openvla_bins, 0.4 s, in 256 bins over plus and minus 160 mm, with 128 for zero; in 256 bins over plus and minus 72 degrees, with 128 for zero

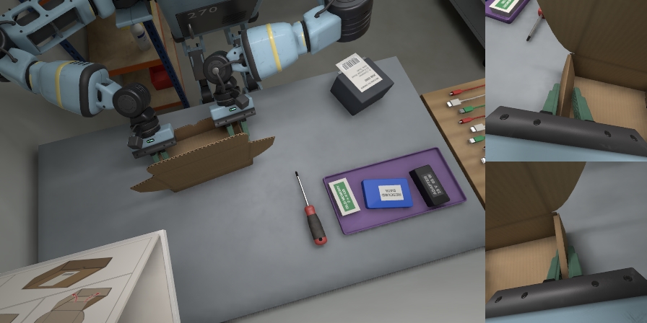R -206 26 710, 26 83 49, -94 34 -8, 9. L -3 -52 717, 26 85 46, -94 33 -9, 25. Base. Camera 703, -4 -32 -95

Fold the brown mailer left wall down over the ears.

128 128 128 128 128 128 10 130 128 130 128 128 128 33 128 128 128
